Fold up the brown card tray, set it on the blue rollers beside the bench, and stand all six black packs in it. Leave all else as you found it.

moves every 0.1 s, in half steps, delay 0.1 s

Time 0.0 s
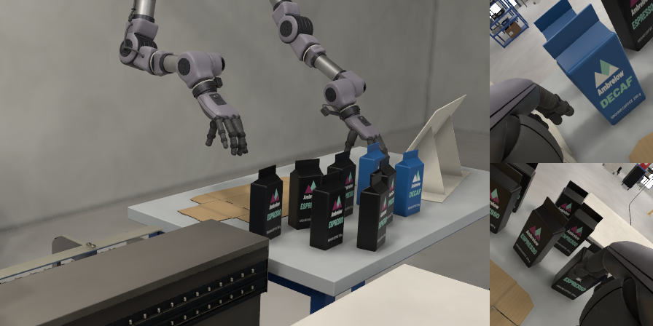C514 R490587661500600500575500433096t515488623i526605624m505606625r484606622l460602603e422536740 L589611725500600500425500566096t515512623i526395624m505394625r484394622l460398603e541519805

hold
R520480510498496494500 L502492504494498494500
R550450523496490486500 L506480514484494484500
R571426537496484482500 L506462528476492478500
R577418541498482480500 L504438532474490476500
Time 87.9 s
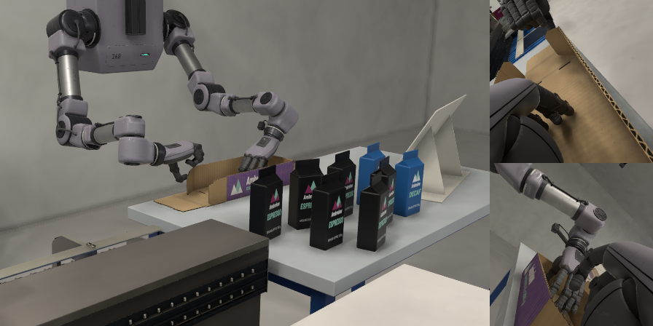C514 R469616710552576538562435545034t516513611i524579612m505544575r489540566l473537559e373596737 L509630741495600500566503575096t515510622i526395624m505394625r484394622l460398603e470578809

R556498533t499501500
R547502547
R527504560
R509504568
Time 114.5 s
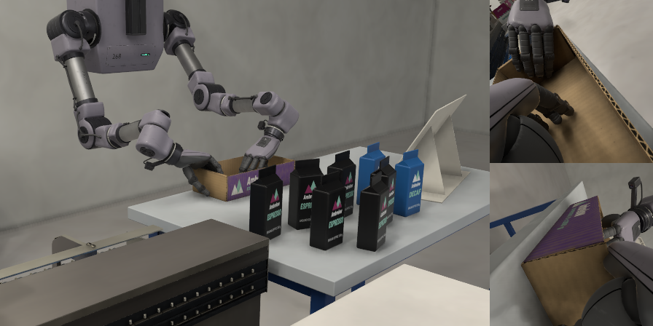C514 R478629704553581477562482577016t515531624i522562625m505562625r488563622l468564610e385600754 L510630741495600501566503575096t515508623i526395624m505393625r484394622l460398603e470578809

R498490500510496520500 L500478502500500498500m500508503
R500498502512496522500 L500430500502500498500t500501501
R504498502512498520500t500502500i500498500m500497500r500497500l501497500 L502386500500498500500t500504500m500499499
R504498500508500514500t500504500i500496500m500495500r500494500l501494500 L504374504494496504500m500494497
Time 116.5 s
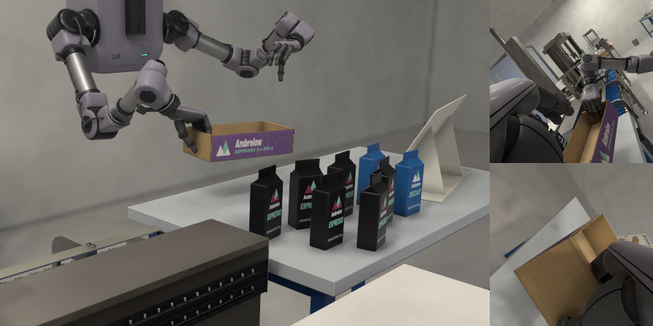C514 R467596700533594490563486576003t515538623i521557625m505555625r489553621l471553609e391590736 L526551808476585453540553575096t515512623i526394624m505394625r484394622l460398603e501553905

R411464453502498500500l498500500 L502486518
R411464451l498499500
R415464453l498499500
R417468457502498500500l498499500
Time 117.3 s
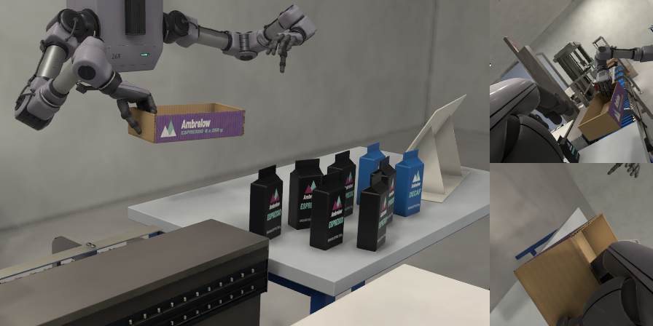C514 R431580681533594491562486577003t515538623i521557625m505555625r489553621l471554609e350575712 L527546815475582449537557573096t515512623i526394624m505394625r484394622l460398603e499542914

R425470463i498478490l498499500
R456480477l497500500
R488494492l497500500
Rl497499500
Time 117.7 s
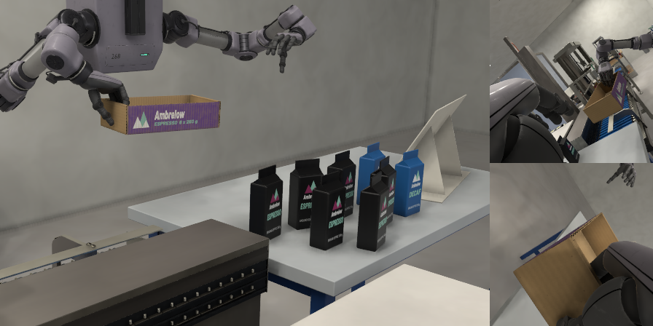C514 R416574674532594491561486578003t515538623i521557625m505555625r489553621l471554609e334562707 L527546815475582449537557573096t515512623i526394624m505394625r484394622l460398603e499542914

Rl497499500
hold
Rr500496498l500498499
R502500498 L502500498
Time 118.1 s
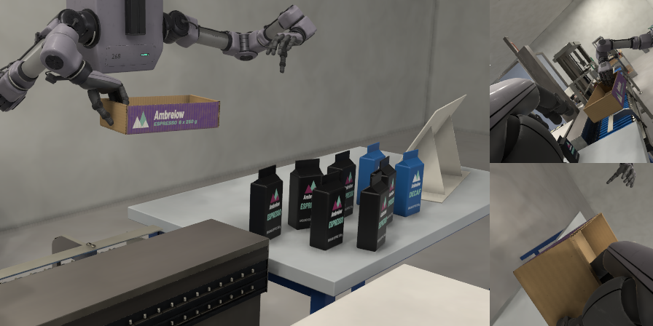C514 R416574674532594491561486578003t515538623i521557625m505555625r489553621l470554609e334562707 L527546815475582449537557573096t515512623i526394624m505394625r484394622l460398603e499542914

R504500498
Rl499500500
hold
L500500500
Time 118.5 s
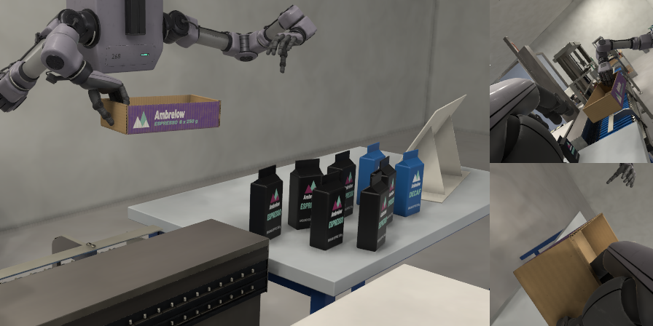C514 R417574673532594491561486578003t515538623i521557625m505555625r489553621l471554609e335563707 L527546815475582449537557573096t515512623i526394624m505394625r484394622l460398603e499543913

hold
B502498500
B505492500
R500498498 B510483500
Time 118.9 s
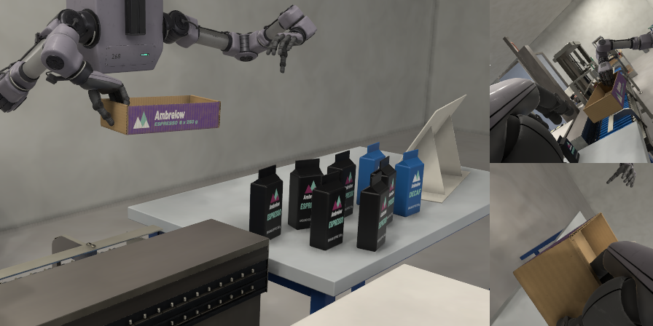C514 R417575673532594492561486578003t515538623i521557625m505555625r489554621l470554609e335563707 L527546815475582449537557573096t515512623i526394624m505394625r484394622l460398603e499543913

B515473500
B520464499
R500496494502500498500 B523457499
R500500498 B527451499
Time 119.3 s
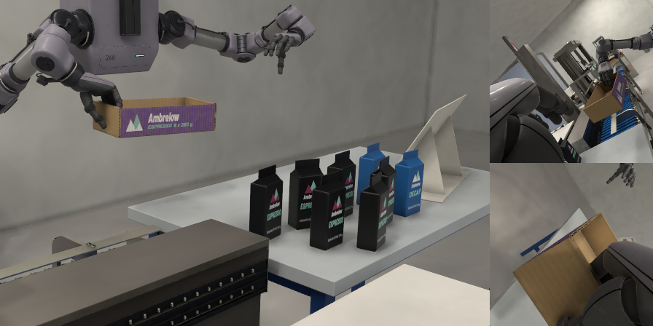C514 R413574659532594491561486578003t515538623i521557625m505555625r489554621l470554609e332563695 L524546801475582449537557573096t515512623i526394624m505394625r484394622l460398603e497543902

R498498496t503533483 B530447500
B533442500
B534439500
B533438499
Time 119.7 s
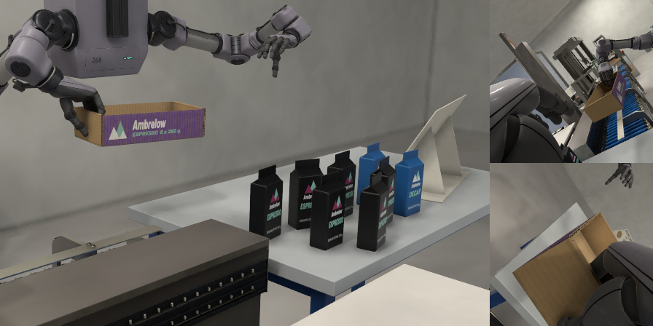C514 R408574633533594492561485578003t515538623i521557625m505555625r489554621l470554609e327563671 L519546775475582449537557573096t515512623i526394624m505394625r484394622l460398603e492543877

B534437499
B533440499
B532443499
B530446500
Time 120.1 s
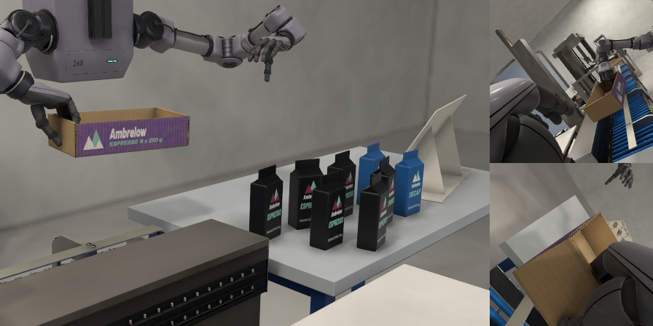C514 R400574605533594492561485578003t515538623i521557625m505555625r489554621l470554609e320563642 L512546746475582449538557573096t515512623i526394624m505394625r484394622l460398603e485543848

B527453500
B523458500
B519465499
B515473499
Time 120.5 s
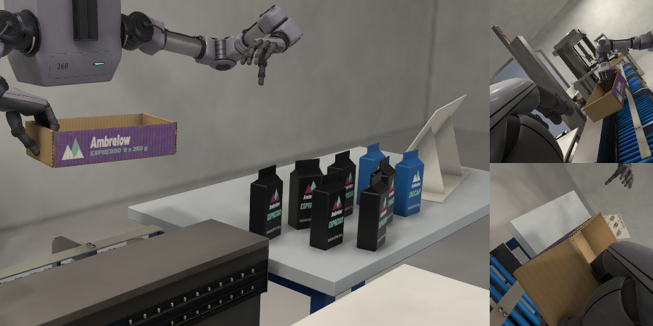C514 R396574583533594492561485578003t515538623i521557625m505555625r489554621l470554609e314563619 L507546724475582449538557573096t515512623i526394624m505394625r484394622l460398603e480543824

B510483500
R502502504500500500500t503532484i498478489m500488493 B505491500
hold
B500499500
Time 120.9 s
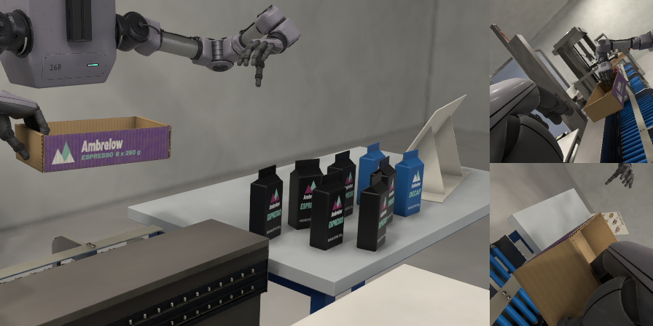C514 R394574575533594492561485578003t515538623i521557625m505555625r489554621l470554609e312563610 L505546716474582449538557573096t515512623i526394624m505394625r484394622l460398603e478543815

B501499500
B502497500
B502496500
B503495500
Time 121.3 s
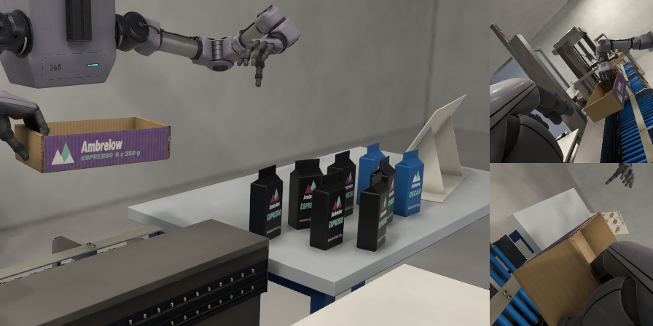C514 R394574575533594492561485578003t515538623i521557625m505555625r489554621l470554609e312563609 L505546716475582449538557573096t515512623i526394624m505394625r484394622l460398603e478543814

B503494500
B504493500
B504493500
B504492500
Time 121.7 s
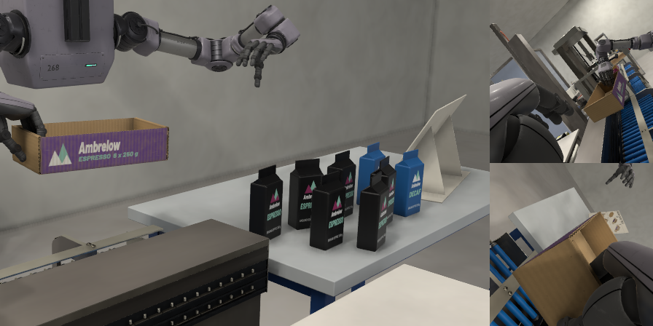C514 R393574572533594492561486578003t515538623i521557625m505555625r489554621l470554609e311563607 L505546713474582449538557573096t515512623i526394624m505394625r484394622l460398603e477543812

B504492500
B505491500
B505491500
B505491500
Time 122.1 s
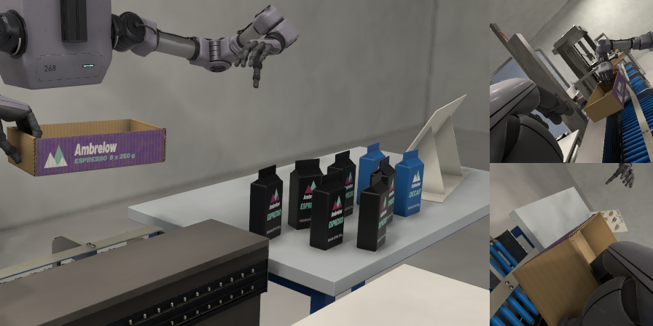C514 R392574568533594492561486578003t515538623i521557625m505555625r489554621l470554609e311563603 L504546709474582449538557573096t515512623i526394624m505394625r484394622l460398603e477543808

B505491500
B506490500
B506490500
B505490500
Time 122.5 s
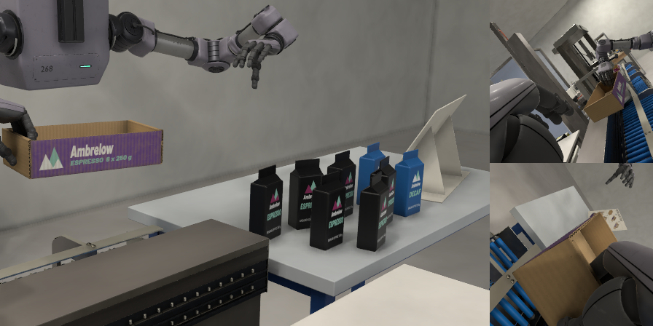C514 R391574564533594492561485578003t515538623i521557625m505555625r489554621l470554609e310563598 L503546705474582449538557573096t515512623i526394624m505394625r484394622l460398603e476543804

B505491499
R500500502 B505491499
B505491500
B505491500
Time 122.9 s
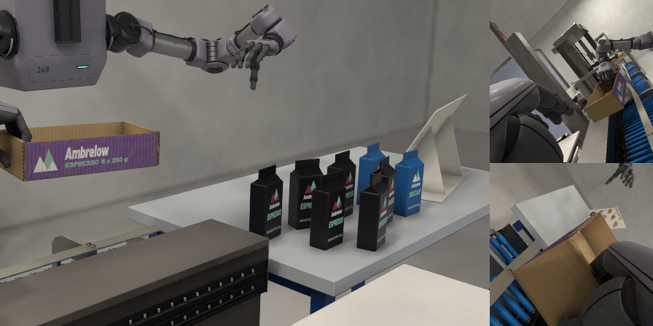C514 R390574560533594492562486577003t515538623i521557625m505555625r489554621l470554609e308563594 L502546701474582449538557573096t515512623i526394624m505394625r484394622l460398603e475543799

B505492500
B504493500
B503493500
B503494500
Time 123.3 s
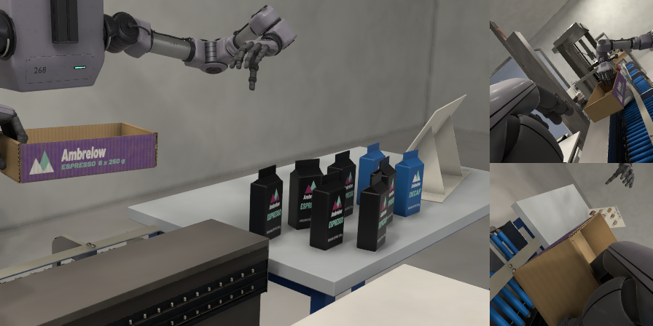C514 R389574556533594492562485577003t515538623i521557625m505555625r489554621l470554609e308563590 L501546696474582449538557573096t515512623i526394624m505394625r484394622l460398603e474543795

B503495500
B503496500
B502496500
hold
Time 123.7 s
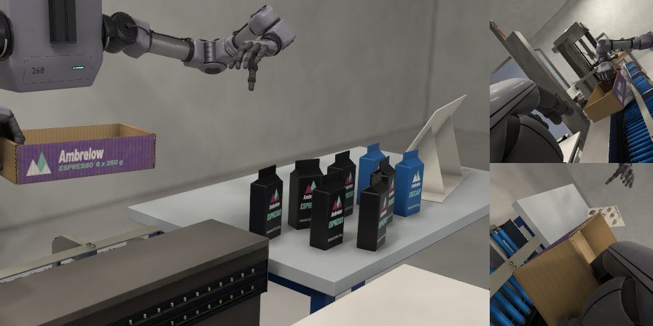C514 R388574553533594492562485577003t515538623i521557625m505555625r489554621l470554609e307563588 L500546694474582449538557573096t515512623i526394624m505394625r484394622l460398603e473543793

Rt502531485m500487493 B501498500
hold
hold
B500499500
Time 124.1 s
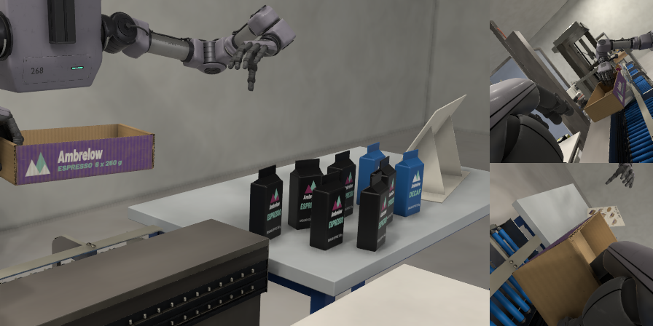C514 R388574552533594492562485577003t515537623i521556625m505555625r489554621l470554609e307563587 L500546693474582449538557573096t515512623i526394624m505394625r484394622l460398603e473543792

B501498500
B502497500
B502496500
B502496500
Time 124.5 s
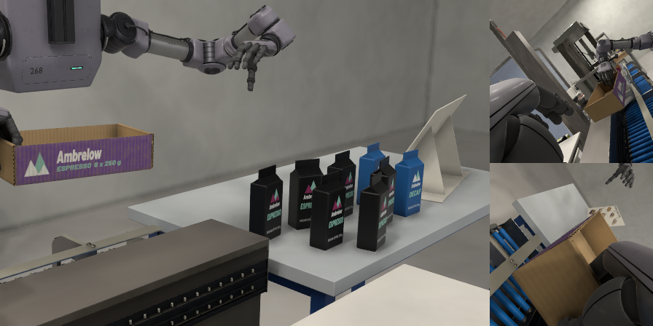C514 R388574552533594492562486577003t515537623i521556625m505555625r489554621l470554609e307563586 L500546692474582449538557573096t515512623i526394624m505394625r484394622l460398603e473543791

B502496500
B503496500
B503495500
B502496500
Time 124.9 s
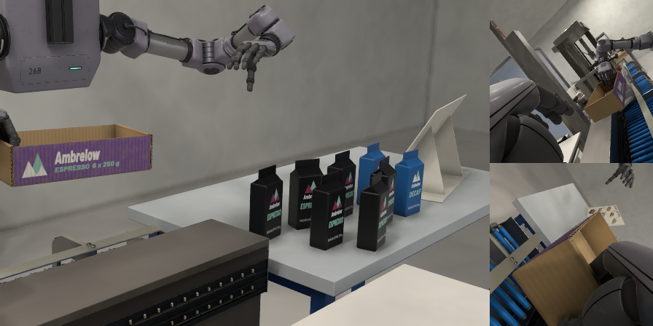C514 R388574550533594492562485577003t515537623i521556625m505555625r489554621l470554609e306563584 L499546690474582449538557573096t515512623i526394624m505394625r484394622l460398603e472543789

B502496500
hold
B501498500
hold
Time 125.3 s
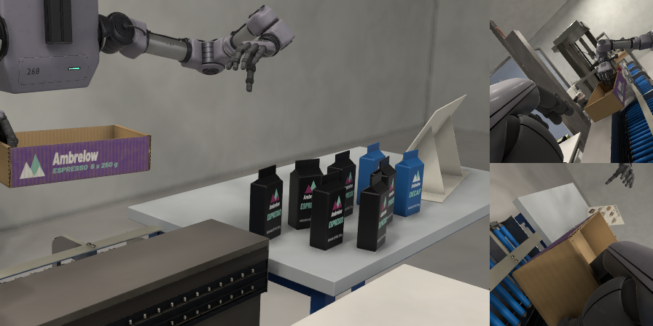C514 R387574548533594492562486577003t515537623i521556625m505555625r489554621l470554609e306563582 L499546689474582449538557573096t515512623i526394624m505394625r484394622l460398603e472543787

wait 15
Rt504531485m500487492r500497499
hold
R502502500
R522520512500496498500
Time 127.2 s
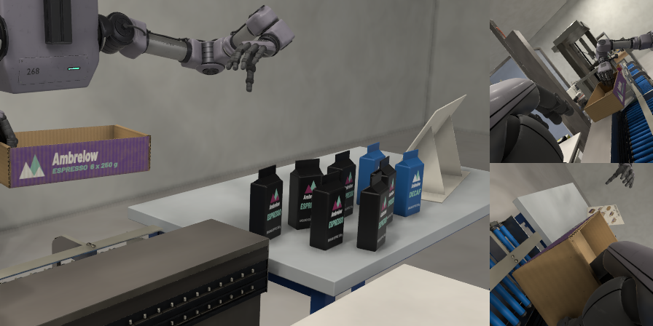C514 R387574548533594492562486577003t515537624i521556625m505555625r489554621l470554609e306563582 L499546689474582449538557573096t515512623i526394624m505394625r484394622l460398603e472543787

R550544529502492498500
R571566543504490498500
R502502506500500500500
hold
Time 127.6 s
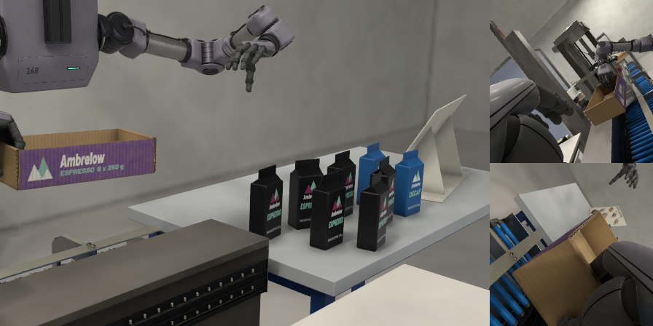C514 R390576548534594490560487579003t515537624i521556625m505555624r489554621l470554609e309566583 L499546688474582449538557573096t515512623i526394624m505394625r484394622l460398603e472542787

hold
R504500506502500498500
hold
R504500508
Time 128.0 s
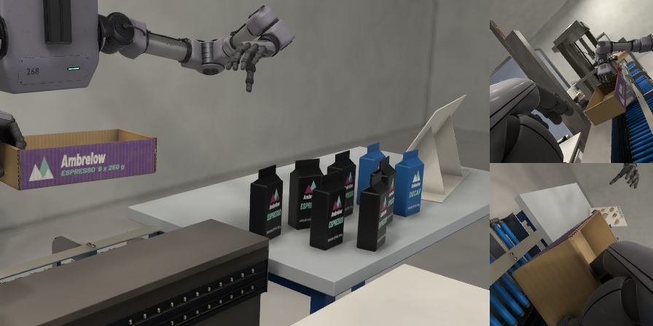C514 R391576549534594490560487579003t515537624i521556625m505555625r489554621l470554609e309566583 L499546688474582449538557573096t515512623i526394624m505394625r484394622l460398603e472543787

R524492530
R553480557502498500500
R577484561502494498500
R589500547504488496500
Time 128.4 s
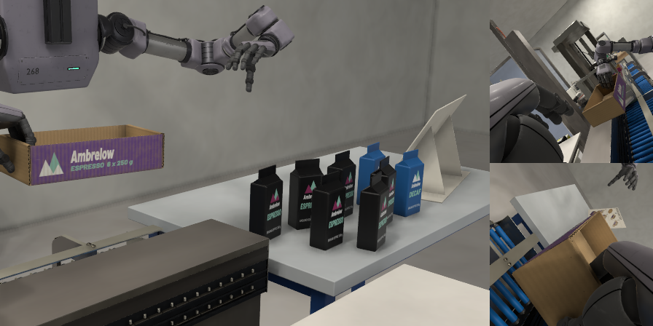C514 R396574555534594491559486579003t515537624i521556625m505555624r489554621l470554609e314569584 L499546689474582449538557573096t515512623i526394624m505394625r484394622l460398603e472543787

R589524537506484496500
R576544529506486496500
R548570519504490498500
R522592510t503531486i498478489r500496498
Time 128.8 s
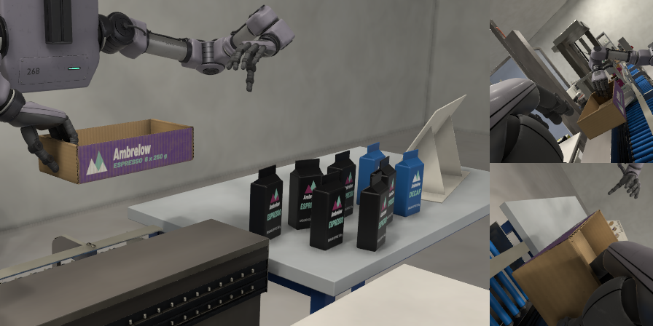C514 R413578563537593497551482584003t515537624i521556625m505555624r489554621l470554609e336579589 L499546689474582449538557573096t515512623i526394624m505394625r484394622l460398603e472543787

R506602504
R500604502
R500604500
R500604500
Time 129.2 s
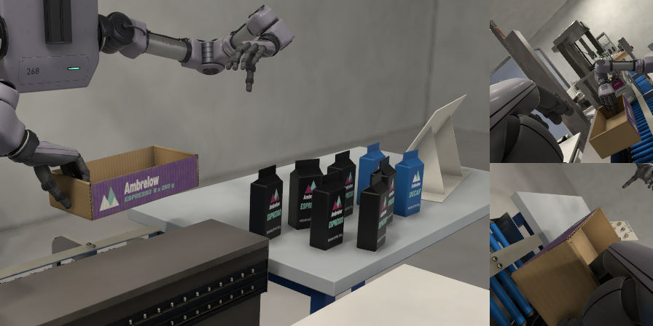C514 R416598565537593499549481585003t515537624i521556625m505554624r489554621l470554609e339586597 L499546689474582449538557573096t515512623i526394624m505394625r484394622l460398603e472543787

R500604500
R500598502
R500564502
hold
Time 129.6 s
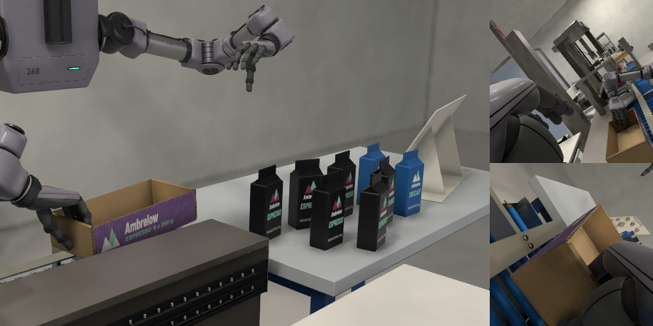C514 R417620565537593499549481585003t514536624i521555625m505554624r489554621l470554609e339591604 L499546689474582449538557573096t515512623i526394624m505394625r484394622l460398603e472542787

R500500498t504532484m500488493
hold
hold
hold
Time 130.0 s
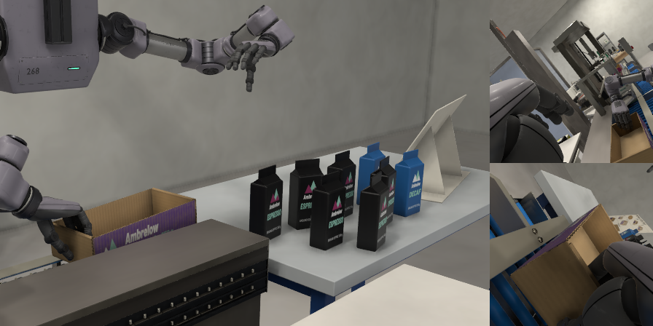C514 R417623565537593499549481585003t514537624i521555625m505554624r489554621l470554609e340592605 L499546688474582449538557573096t515512623i526394624m505394625r484394622l460398603e472542787

hold
R498498500
hold
hold
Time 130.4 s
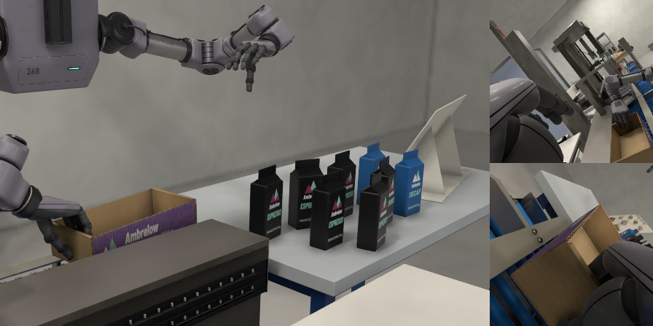C514 R416623565537593499549482585003t515537624i521555625m505554624r489554621l470554609e339592605 L499546689474582449538557573096t515512623i526394624m505394625r484394622l460398603e472542787

hold
R502494500498504504500
R502492500496510510500
R502506500
